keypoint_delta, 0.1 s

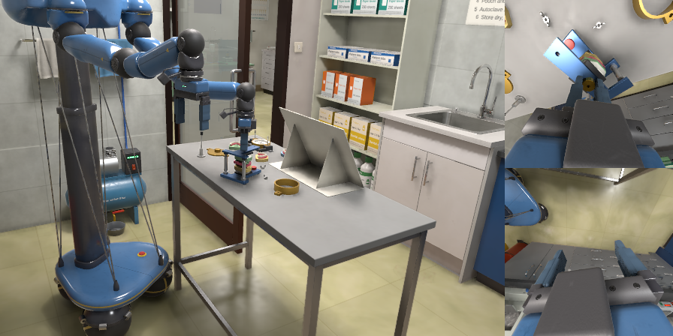R -165 304 1212, 0 100 0, 76 0 -65, 94. L -13 510 1664, 0 100 0, -3 0 -100, 25. Base. Camera 648, 1 34 94, 100 -4 0

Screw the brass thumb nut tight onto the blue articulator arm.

R501500500 L500503500491501527509501473 B500500500
